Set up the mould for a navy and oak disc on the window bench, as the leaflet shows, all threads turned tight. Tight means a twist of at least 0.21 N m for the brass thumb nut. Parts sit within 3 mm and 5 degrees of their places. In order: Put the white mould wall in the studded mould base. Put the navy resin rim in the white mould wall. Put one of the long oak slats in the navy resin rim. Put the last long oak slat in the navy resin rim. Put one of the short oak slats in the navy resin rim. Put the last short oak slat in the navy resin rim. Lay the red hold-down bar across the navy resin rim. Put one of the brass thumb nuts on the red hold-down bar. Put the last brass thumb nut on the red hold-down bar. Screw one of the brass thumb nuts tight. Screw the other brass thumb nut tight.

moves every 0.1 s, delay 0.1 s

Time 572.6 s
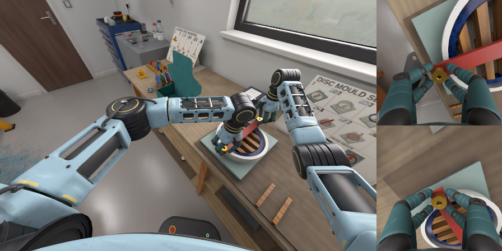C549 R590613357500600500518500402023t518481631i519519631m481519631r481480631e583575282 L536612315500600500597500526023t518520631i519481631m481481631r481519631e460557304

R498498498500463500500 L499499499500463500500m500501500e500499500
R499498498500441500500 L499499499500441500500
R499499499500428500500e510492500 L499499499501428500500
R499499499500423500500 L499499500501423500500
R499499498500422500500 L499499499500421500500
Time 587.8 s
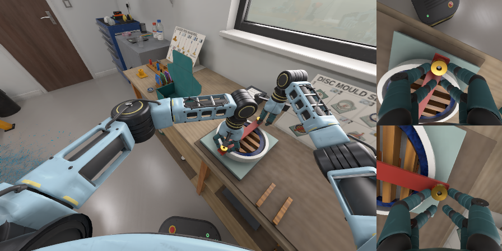C549 R593612354500600500554500584029t518478631i519523631m481513631r481488631e594570278 L538612319500600500413500549028t519522631i519477631m481489631r481510631e463558303

Rm500502500r500504500 Lm500505500r500495500
Rr500504500
Rm500501500 Lt500494498i500508498m500507497r500493497
Rt500509497i500485495m500485494r500513493 Lt500484494i500524491m500521488r500479487
Rt500504500i500496500m500496500r500502500 Lt500499500i500502500m500503500r500498500
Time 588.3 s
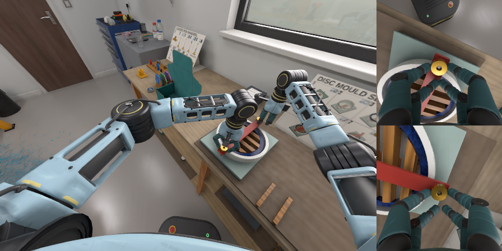C549 R593612354500600500554500584030t518477631i519523631m481513631r481494631e594570278 L538612319500600500413500549027t519521631i519478631m481493631r481506632e463558303

Rt500499501i500501501m500497501 Lt500491497i500514495m500515493r500485492
Rm500498502 Lt500482493i500528487m500527483r500472482
Ri500501500m500496500 Lt500474487i500538478m500536472r500463471
Rm500495500 Lt500475488i500537479r500464472
Rt500511496i500483494m500485492r500515492 Lm500535473
Rt500521492i500469487m500473483r500528482
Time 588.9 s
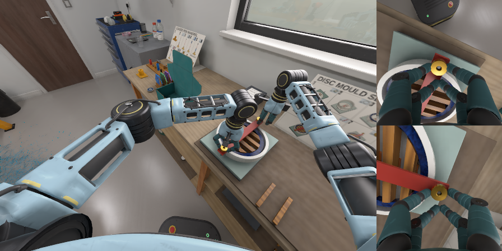C549 R593612354500600500554500584029t518478631i519523631m481508632r481494631e594570278 L538612319500600500413500549022t518518630i519480631m481495631r481504631e463558303

Rt500502500i500498500m500496499r500503499
Rt500510497i500484494m500482491r500517491
Rt500520492i500470486m500470481r500529481
Rt500525488i500463479m500464472r500535472
R498499498500505500500 L500499499500504500500
R498498497500512500500i500463479m500464473r500535473 L501499498500511500500
R497498496500519500500t501524489r500535473 L501499497500518500500
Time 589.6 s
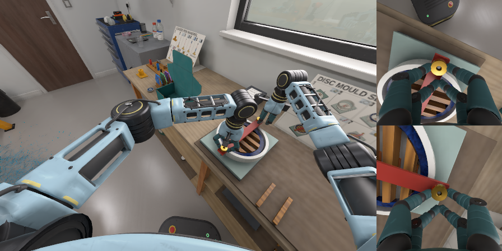C549 R593612354500600500555500583022t518481630i519520631m481505631r481496631e594571278 L538612319500600500413500550022t518518630i519480631m481495631r481504631e463558303

R496498496500523500500 L502499497500523500500
R496498496500525500500 L502499496500525500500
R494498497500525500500 L502499496500525500500
R494498498500525500500 L501499495500525500500
R494498498501525500500 L501499495500525500500
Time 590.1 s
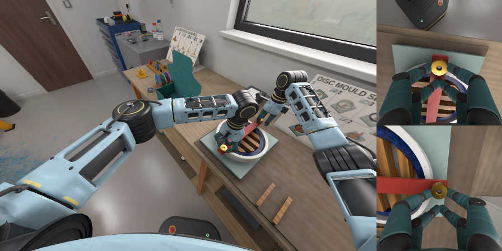C549 R593612353500600500577500563021t518481630i519518630m481505631r481496631e594572278 L539612319500600500432500573021t519518630i519481631m481495631r481504631e464558303

R494498499501522500500 L501499496500523500500
R495498500501517500500 L500499496500518500500
R495498500500513500500 L500499497500513500500
R499499499500500500500 L498500500500500500500
R499499500500496500500 L498500500500496500500
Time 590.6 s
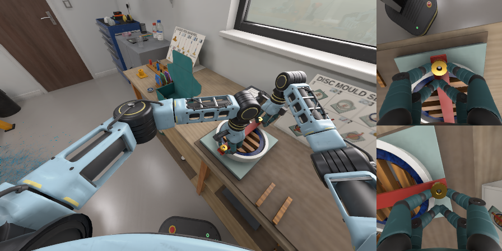C549 R592612352500600500592500540020t517481630i519518630m481505631r481496631e593574277 L540612318500600500454500589021t520518630i519481631m481495631r481504631e465558303

hold
hold
hold
R496498501501508500500
R494497502501516500500
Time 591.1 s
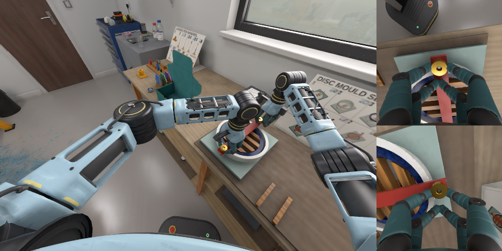C549 R592613352501600499590500543020t518482630i519518630m481505631r481496631e593574277 L540613318500600500451500587021t520518630i519481631m481495631r481504631e465558303

R493497502501522501500
R493497503501523501500 Li501536478
R494497503501519500500
R495497503501515500500
R496497502501512500500 Lt499476489i501536478
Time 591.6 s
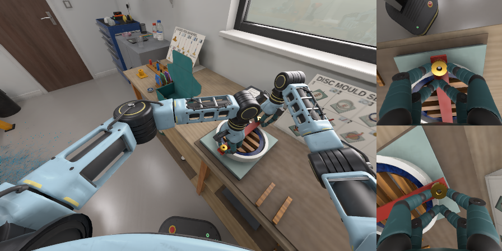C549 R590612352500600499598500520021t517481630i519518630m481505631r481496631e592575278 L540612318500600500451500587021t520518630i519481631m481495631r481504631e465558303

R497498501501510500500i499465479 Li501537478
R497498500501509500500i499465479 Li501537478
R497498501501509500500i499465479 Li501537478
R496498501501514500500i499465479 Li502537478
R495498500501519500500i499465479 Li502537478
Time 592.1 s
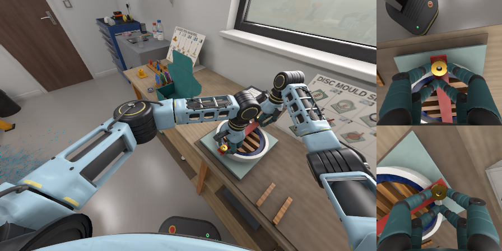C549 R590612352500600500600500505021t518481630i519518630m481505631r481496631e591576278 L540612318500600500451500587021t520518630i519481631m481495631r481504631e465558303

R494498500501523500500i499465479 Li502537478
R494498500500523500500i498464479 Li502537478
R495498500500520500500i498464478 Li502537478
R496498500500515500500i498464478 Li502537478
R497498500500512500500i498464478 Li502537478
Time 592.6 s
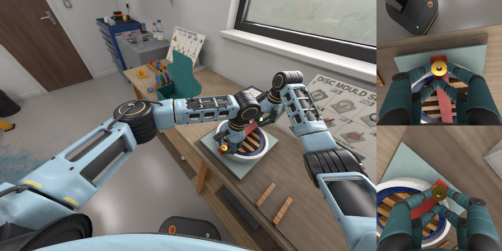C549 R588612352500600500598500478021t518481630i519519631m481505631r481496631e590577278 L540612318500600500451500587021t520518630i519481631m481495631r481504631e465558302

R497498500500510499500i498464478 Li502537478
R497498500500509499500i498464478 Li502537478
R499499498500497500500i498464478 L499499499500500500500i502537478
Ri498464478 Li502537478
Ri498464478 Li502537478
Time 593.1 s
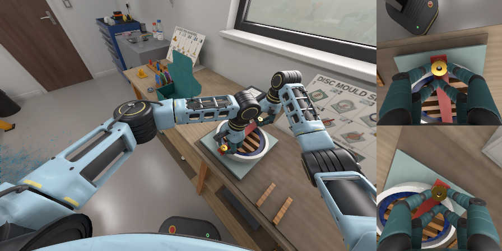C549 R588612353500600500595500467021t517481630i519519631m481505631r481496631e589577278 L540612318500600500451500587021t520518630i519481631m481495631r481504631e465558302

Ri498464478 Li502537478
Ri498464478 Li503537478
Rt501512496i499480492m500480489r500520489 Lt499488496i502520492m500520489r500480489
Rt499500500i500499500m500501500r500501500 L498499499500500500500t500499500i500499500m500499500r500499500
Rt500498500i500502500m500502500r500498500 Lt500502500i500498500m500498500r500502500
R499499499t500496500i500504500m500504500r500496500 Lt500504500i500496500m500496500r500504500
R499492499t501490500i500509499m500514499r500485499 L499492498500501500500t500510500i500491500m500486499r500515499
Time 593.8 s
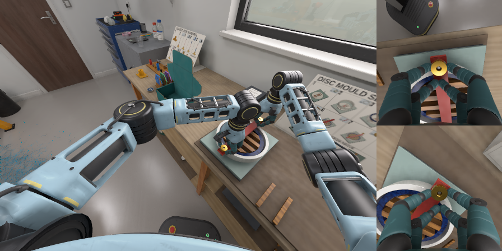C549 R588612352500600500596500472026t517479630i519522631m481508632r481494631e589577278 L540612318500600499450500586026t520520630i519478631m481492631r481506632e465558302

R499478499t501488501i500510500m500518500r500481500 L499479498t499512501i500490500m500483500r500519500
R498463494t501488501i500511500m500519500r500480500 L499464494t499512501i500490500m500481500r500520500
R497453487t500485501i500514501m500521500r500478500e516479499 L497454487t499515501i500486500m500479500r500522500
R496449476501500500500t500492500i500509500e534471489 L496451476t500508500i500492500
R495450463t500497500i500505500e547464479 L494451463t500503500i500495500
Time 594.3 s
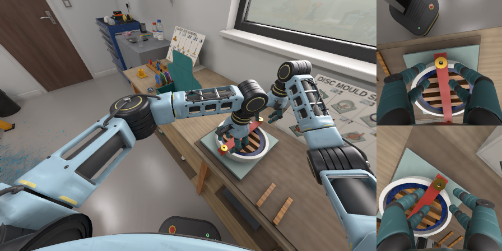C549 R588601350500600501596500472057t519462631i519536631m481530632r481470631e591574278 L540601315500600500451500587057t519537632i519465631m481470631r481530632e465554303

R495456456e546465474 L494456458500500500500e496479502
R495465457498501501500e536469476 L494463460e496476500
R496476467e523478483 L495474470e498478500
R497486481r500499500e511487492 L496486482m500499500
Re504494497 Lr500501500
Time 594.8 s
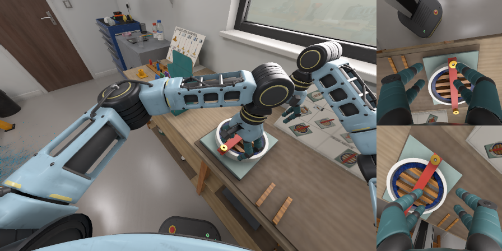C549 R586586336501600501596500471060t519462631i519538631m481537631r481463631e607562270 L538586302500600500451500587060t519538631i519462631m481463631r481537631e463545304

hold
hold
hold
hold
hold
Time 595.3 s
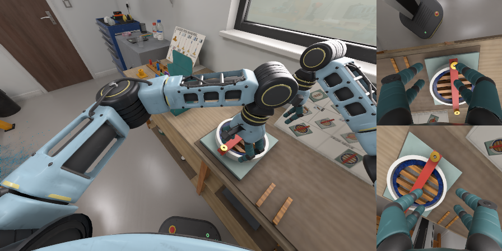C549 R586585335500600500596500471060t519462631i519538631m481537631r481462631e609560268 L538585300500600500451500587060t519538631i519462631m481462631r481538631e462544304

hold
hold
hold
hold
hold
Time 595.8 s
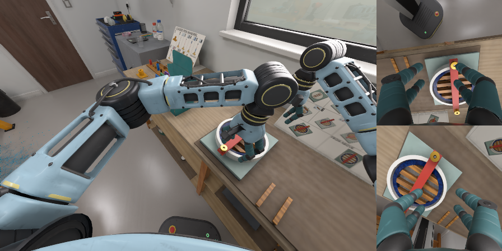C549 R586585335500600500596500471060t519462631i519538631m481537631r481462631e609560268 L538585300500600499451500587060t519538631i519462631m481462631r481538631e463544304

done
